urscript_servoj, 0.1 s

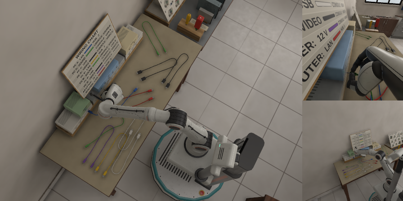R joints -19 28 86 -74 84 125, 743 36 62, 49 -9 -86, -18 -98 0, 0, tips 25 52 155, 26 78 157, 9 64 89, -14 61 79, -32 60 72. Torso joints 375. Base. Camera 208 563 1973, 13 -31 -94, -85 -52 6
servoj([-0.3293, 0.4919, 1.4925, -1.2870, 1.4636, 2.1785])
rq_move(255)
set_thumb([0.025, 0.052, 0.155])
set_index([0.026, 0.078, 0.157])
set_middle([0.009, 0.064, 0.089])
set_ring([-0.014, 0.061, 0.079])
set_little([-0.032, 0.060, 0.072])
set_torso([0.375])
set_base([0.000, 0.000, 0.0000])

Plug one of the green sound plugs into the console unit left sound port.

servoj([-0.3277, 0.4938, 1.4859, -1.2865, 1.4684, 2.1725])
set_thumb([0.030, 0.067, 0.147])
set_index([0.029, 0.064, 0.148])
set_ring([-0.014, 0.062, 0.079])
set_little([-0.031, 0.059, 0.072])
set_base([0.000, 0.000, -0.0002])
